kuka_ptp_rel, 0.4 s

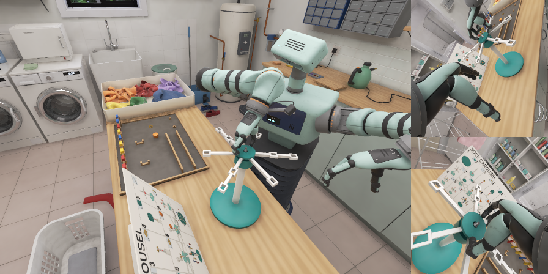R joints 118 34 -64 88 116 -124 131, 522 37 269, 1 8 -100, 99 -17 0, 33, tips 12 8 93, 13 70 93, 5 38 53. L joints -55 134 90 74 164 -96 -9, 503 295 308, 1 1 -100, -47 88 0, 81, tips 13 10 103, 18 -89 104, 3 -90 105. Torso joints 201. Base. Camera 935 231 647, -61 -51 -60, -66 75 2

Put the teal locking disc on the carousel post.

R: GRIP(38.1)
R: SET_thumb({thumb_x -1.1, thumb_y -2.5, thumb_z 2.4})
R: SET_index({index_x -0.1, index_y 2.8, index_z 2.8})
R: SET_middle({middle_x 0.0, middle_y 0.0, middle_z 1.1})
